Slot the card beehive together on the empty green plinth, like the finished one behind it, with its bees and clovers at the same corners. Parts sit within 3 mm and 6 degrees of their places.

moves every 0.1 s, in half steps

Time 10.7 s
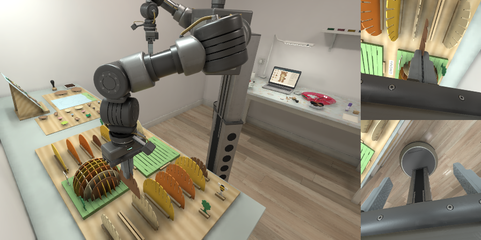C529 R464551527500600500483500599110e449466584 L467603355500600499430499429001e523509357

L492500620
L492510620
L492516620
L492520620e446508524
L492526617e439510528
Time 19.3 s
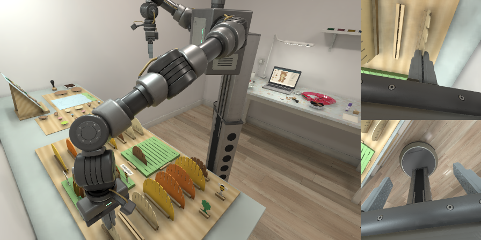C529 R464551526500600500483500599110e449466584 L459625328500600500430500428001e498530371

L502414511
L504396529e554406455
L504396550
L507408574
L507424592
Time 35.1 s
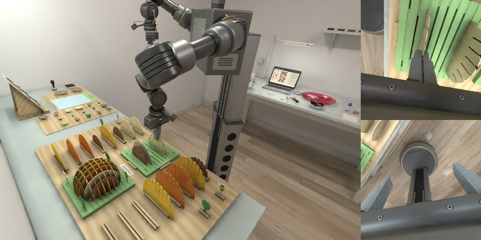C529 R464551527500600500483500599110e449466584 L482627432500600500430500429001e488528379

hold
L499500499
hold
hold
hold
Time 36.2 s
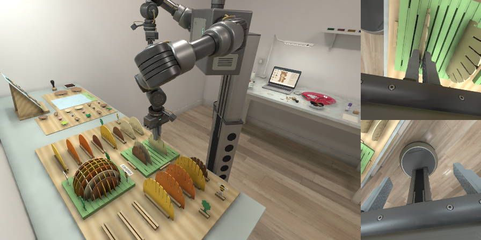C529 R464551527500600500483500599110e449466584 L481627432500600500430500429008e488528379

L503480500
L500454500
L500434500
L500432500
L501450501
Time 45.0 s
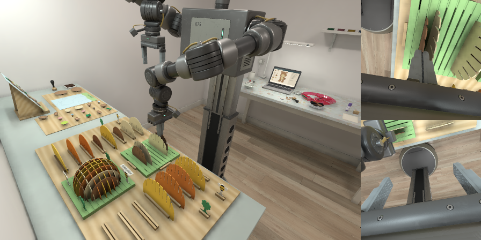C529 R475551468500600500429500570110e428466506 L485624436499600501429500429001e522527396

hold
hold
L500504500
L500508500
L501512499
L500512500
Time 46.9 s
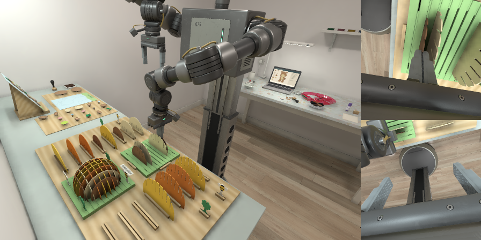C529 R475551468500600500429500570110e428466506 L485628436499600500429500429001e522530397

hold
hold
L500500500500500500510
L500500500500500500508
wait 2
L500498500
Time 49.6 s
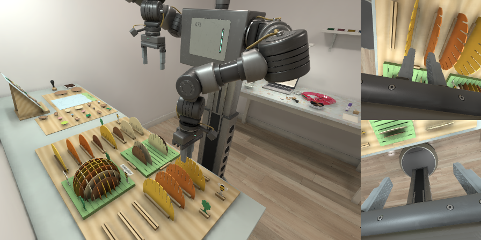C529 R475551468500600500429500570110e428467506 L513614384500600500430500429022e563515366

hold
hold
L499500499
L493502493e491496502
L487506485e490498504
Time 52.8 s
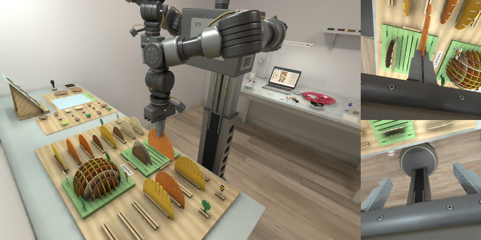C529 R475551468500600500429500570110e428466506 L488599400500600500430500429001e537507379

L423542585
L428556578
L443572562
L459580542
L480570520
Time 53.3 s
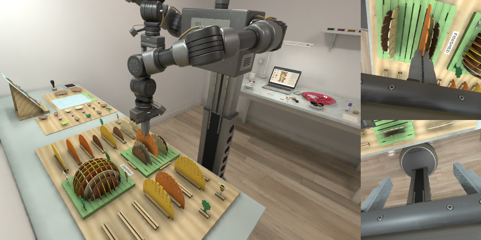C529 R474551468500600500429500570110e428466506 L470613419500600500430500429001e520518396

L493550507
L500524500
hold
hold
hold
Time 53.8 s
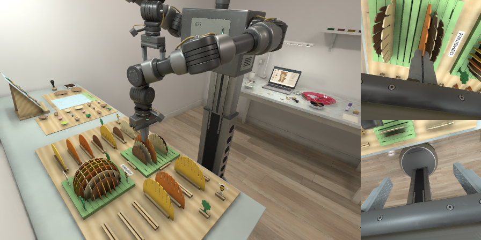C529 R475551468500600500429500570110e428466506 L469620419500600500430500429001e519523399

hold
L500502500500502500500
L500506500
L501512501
L501512501
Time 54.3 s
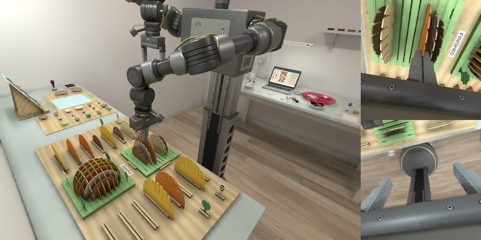C529 R475551468500600500429500570110e428466506 L469621420500600500429500429001e519524399

L500512500
L500512500
L500514500
L500518500
L499516501
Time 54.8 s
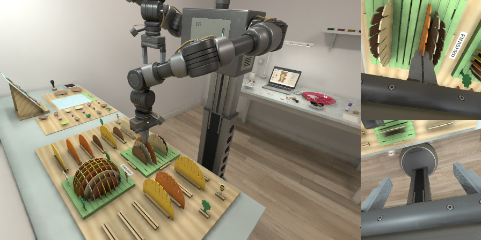C529 R475551468500600500429500570110e428466506 L469624419500600500429500429001e519526399

hold
hold
hold
L500500500
hold
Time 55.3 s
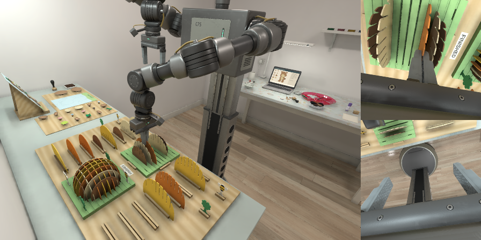C529 R475551468500600500429500570110e428466506 L469625419500600500429500429001e519526400

hold
hold
hold
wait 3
L500500500500500500510
L500500500500500500508
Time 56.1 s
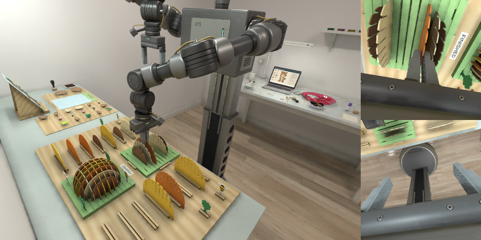C529 R475551468500600500429500570110e428466506 L469625419500600500429500429010e519526400

hold
hold
L500498500
L501490501
L501478501
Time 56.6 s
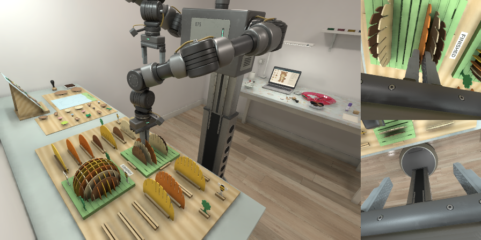C529 R475551468500600500429500570110e428466506 L469624420500600500429500429008e519526399

L500456500
L503440495
L514434482
L527446468500500500514
L543464443
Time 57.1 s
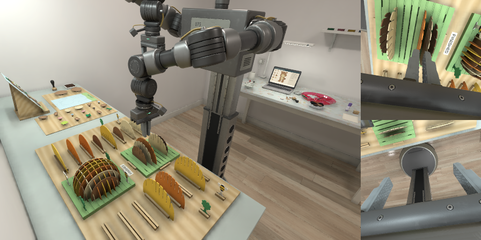C529 R475551468500600500429500570110e428466506 L472610416499600499429499429010e522517394

L555480424
L566492412e569482433
L567494410e570480437
L566496412
L564496413
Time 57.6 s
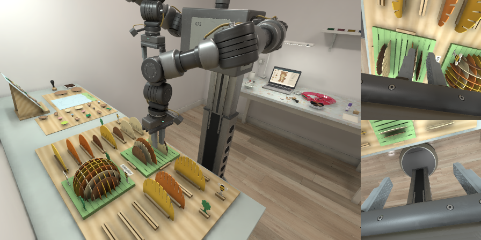C529 R475551468500600500429500570110e428466506 L488608394499600500429499429022e538513379

L567502413
L566504415
L560514420500498500500
L551520431
L534524454
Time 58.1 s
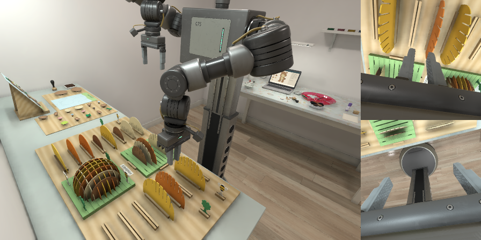C529 R475551468500600500429500570110e428466506 L501611377499600500430500429022e555513369

L518522476
L506516492
L501506499
hold
hold
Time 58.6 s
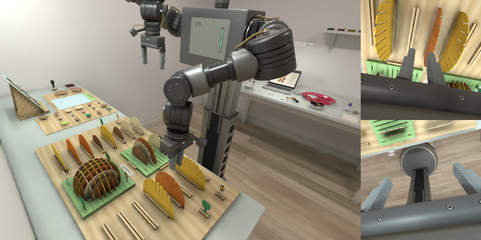C529 R475551468500600500429500570110e428466505 L503614374500600500430500429022e557515368

hold
L492502494
L484504485
L473512476
L472520471e469512514
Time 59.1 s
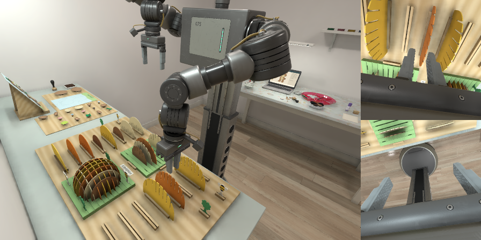C529 R475551468500600500429500570110e428466505 L500615370500600500430500429022e554516369

L479538479e471518515
L491548490e481530512
L499546499e491532508
L501534499e494524505
L501520501
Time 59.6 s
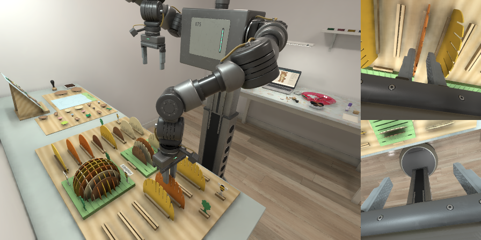C529 R475551468500600500429500570110e428466506 L498625368500600500430500429022e550522372

hold
hold
L500498500500500500478
hold
hold
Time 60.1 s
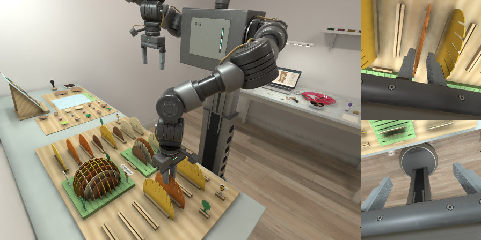C529 R475551468500600500429500570110e428466506 L498625368500600500430500429015e550522372

hold
hold
L500500500
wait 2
L500488500
L500472500
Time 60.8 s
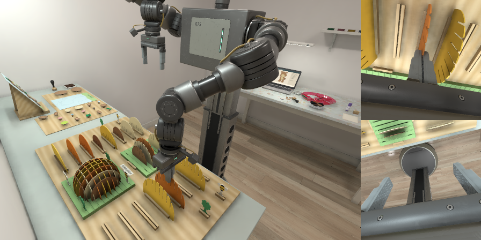C529 R475551468500600500429500570110e428466506 L498625368500600500430500429001e550522372

L500444500
L498420504
L495400515
L491396532
L484404554
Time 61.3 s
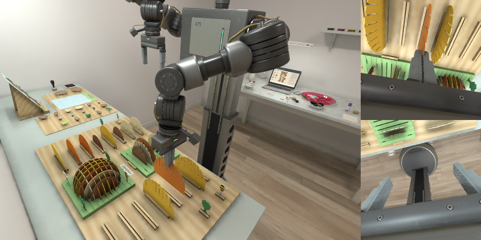C529 R475551468500600500429500570110e428466506 L497608370499600500430499429001e553510370

L477420574e478448514
L469444592e465448523
L466462603e451452533
L467480610
L465490611
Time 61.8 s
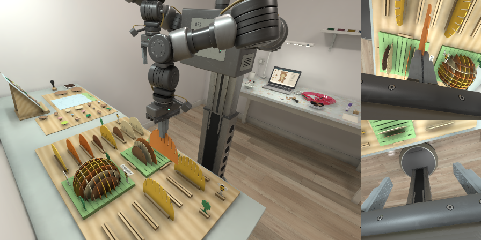C529 R475551468500600500429500570110e428466506 L491593390499600500430499429001e544499376

L465506611
L464516610
L466530606
L467544602e434534556
L472564586e443548551
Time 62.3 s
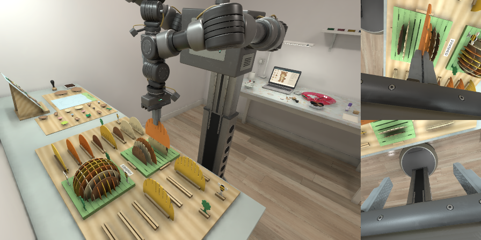C529 R475551468500600500429500570110e428466506 L482597418500600500430500429001e528504387

L478582571e449558548
L486592547
L491588526e480576526
L498570510
L500546503
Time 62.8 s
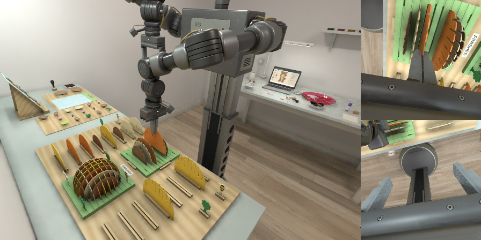C529 R475551468500600500429500570110e428467506 L478616429500600500430500429001e521520396

L501520499
hold
L500500500
hold
L500500500
L500502500500502500500
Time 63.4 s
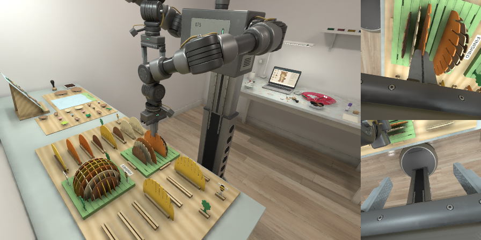C529 R475551468500600500429500570110e428467506 L478620429500600500430500429001e521522396

L500506500
L500510500500502500500
L501514501
L500514500
L500512500
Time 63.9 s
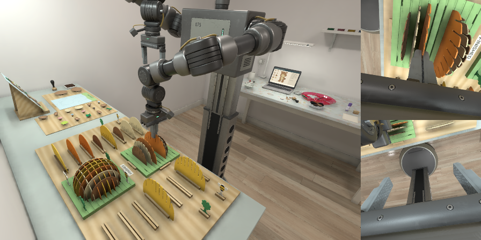C529 R475551468500600500429500570110e428467506 L479622429500600500429500429001e521524396

L500514500
L500518500
L499518501
hold
hold
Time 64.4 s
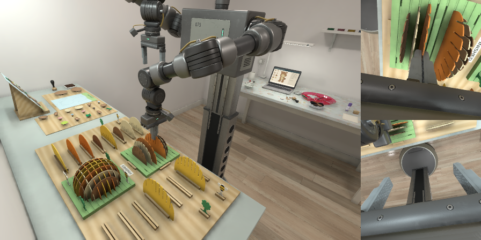C529 R475551468500600500429500570110e428467506 L479624429500600500429500429001e521525397

L500500500
hold
hold
hold
hold
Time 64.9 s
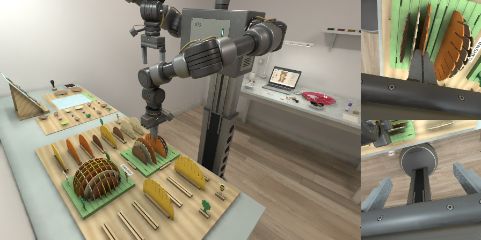C529 R475551468500600500429500570110e428467506 L479624429500600500429500429001e521525397

hold
hold
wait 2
L500500500500500500510
L500500500500500500508
hold
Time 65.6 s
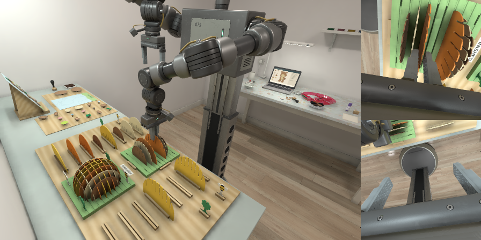C529 R475551468500600500429500570110e428467506 L479624429500600500429500429010e521525397

hold
L500494500
L500486500
L500468500
L503446500
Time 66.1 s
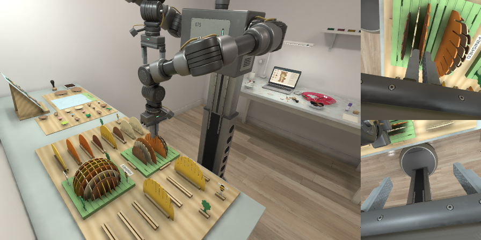C529 R475551468500600500429500570110e428467506 L478620429500600500429500429008e521524396

L512434492
L528436480
L549452462500500500514
L568468444
L582482432e572476430
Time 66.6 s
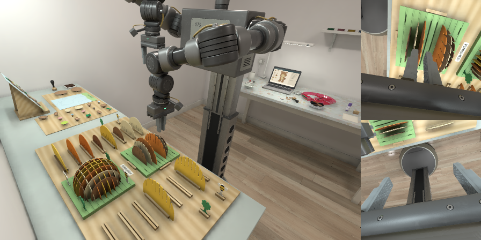C529 R474551468500600500429500570110e428467506 L489608421499600500429499429019e529515387

L586488428
L588492430
L588492430
L587496433
L589502431499498499500e596492449
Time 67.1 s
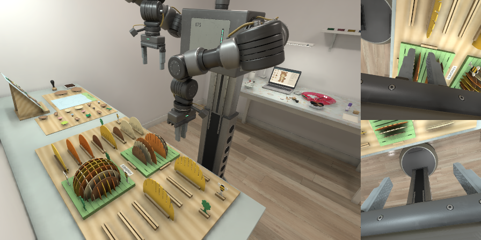C529 R475551468500600500429500570110e428467506 L510606404499600500429499429022e550511371

L582514435e589500458
L571526442e577510469
L550534460
L528534478
L509524492
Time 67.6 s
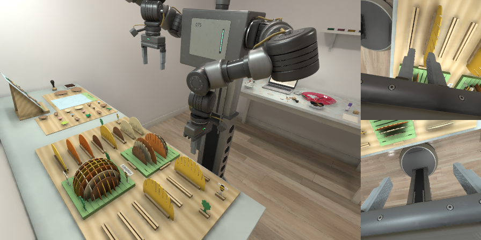C529 R475551468500600500429500570110e428467506 L523613394500600500430499429022e567514364

L501512499
hold
hold
hold
L493500493
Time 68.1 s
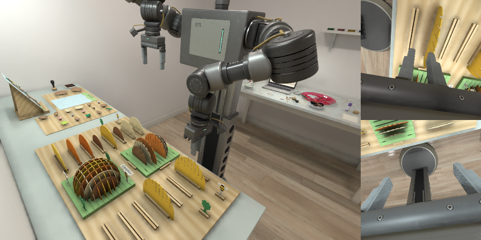C529 R475551468500600500429500570110e428467506 L523614393500600499430499429022e567515364

L484502485
L473506476
L470516473
L479532479
L491546490
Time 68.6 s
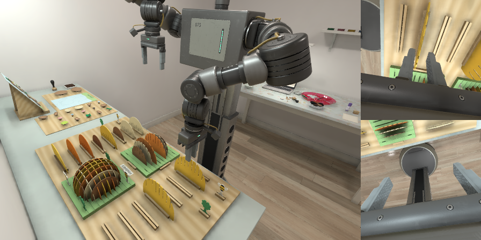C529 R475551468500600500429500570110e428467506 L518617389500600500430500429022e565517365

L499546499
L500534500
L500518500
L500506500
hold
L500500500500500500478
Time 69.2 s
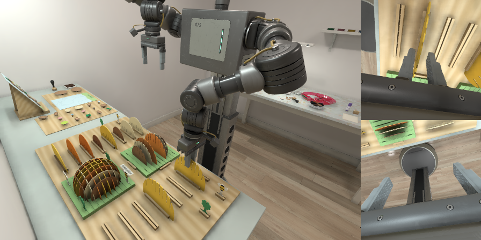C529 R475551468500600500429500570110e428467506 L518624388500600499430499429022e564522366

hold
hold
hold
hold
hold
L500486500
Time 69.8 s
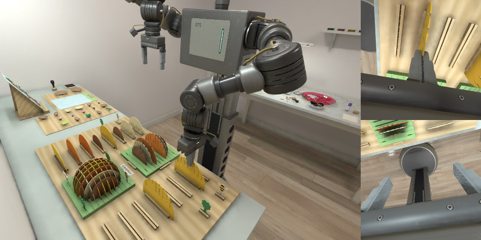C529 R475551468500600500429500570110e428467506 L518624388500600500430500429001e564522366

L500468500e500472497
L497436503
L493412507
L476398518
L460400533
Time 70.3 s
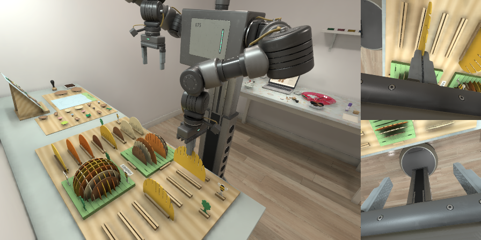C529 R475551468500600500429500570110e428467506 L517611389499600499430499429001e564511365

L435422550501500499500
L417448563e413464540
L404478572e396482552
L401498575
L404516575
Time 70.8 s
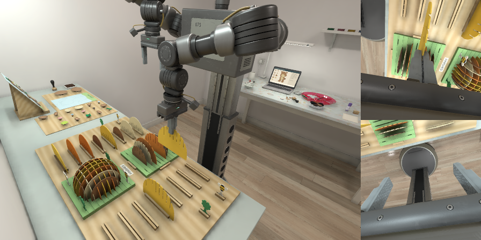C529 R474551468500600500429500570110e428467506 L497597404500600500430500429001e544504375

L405526574
L410540570
L416554565
L433574551
L451582535e453556555
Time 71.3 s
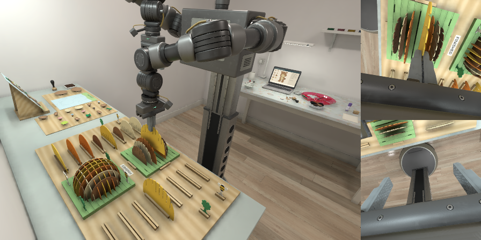C529 R475551468500600500429500570110e428466506 L477606419501600500430500429001e523514393

L475570517
L491550505
L501526499
hold
hold
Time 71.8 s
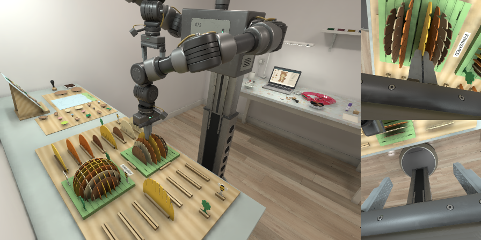C529 R475551468500600500429500570110e428467506 L472619423500600500430500429001e520521397

hold
hold
L499502499
L500506497
L501510499
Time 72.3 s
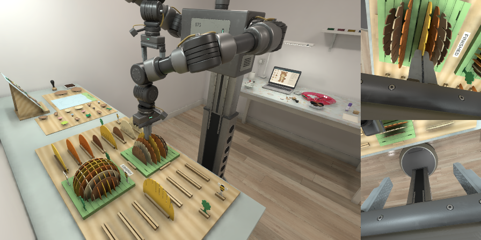C529 R475551468500600500429500570110e428467506 L472619423500600500430500429001e520522397

L500512500
L500512500
L500512500
L500514500
L500514500
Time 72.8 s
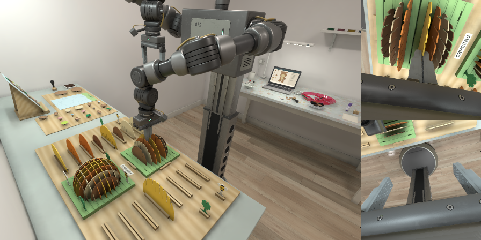C529 R475551468500600500429500570110e428467506 L472622423500600500430500429001e520524398

L500512500
hold
hold
L500500500
hold
hold
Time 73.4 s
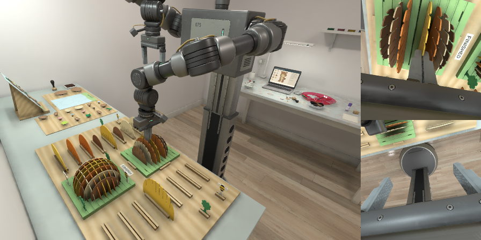C529 R475551468500600500429500570110e428467506 L472623423500600500430500429001e519524398

hold
hold
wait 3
L500500500500500500510
L500500500500500500508
hold
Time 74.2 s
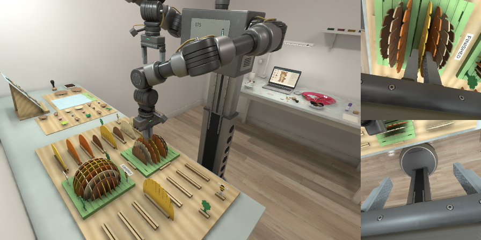C529 R475551468500600500429500570110e428467506 L472623423500600500430500429011e519524398

hold
hold
L500494500
L500484500
L501462499
L503440497
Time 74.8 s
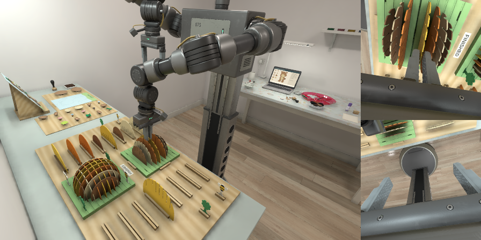C529 R475551468500600500429500570110e428467506 L472619422500600500430500429008e520522398

L507434483
L513444464500500500514
L523466436
L532488413
L537504397
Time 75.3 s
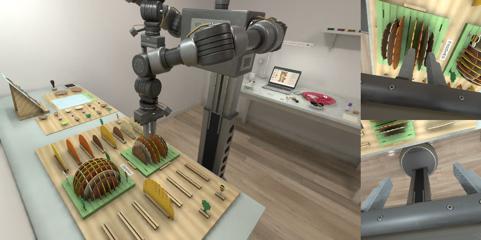C529 R475551468500600500429500570110e428467506 L476609412500600500430500429022e526514389

L540510392e551492449
L540510392
L539508393
L539508393
L539508393
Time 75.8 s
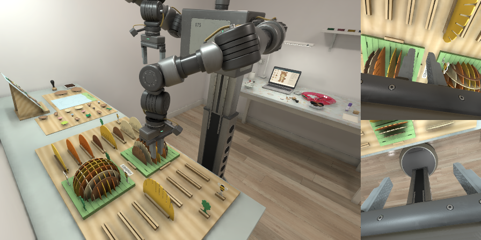C529 R475551468500600500429500570110e428467506 L486612386500600500430500429022e539514378

L536510396
L534508403
L530508422
L519504449
L510502472
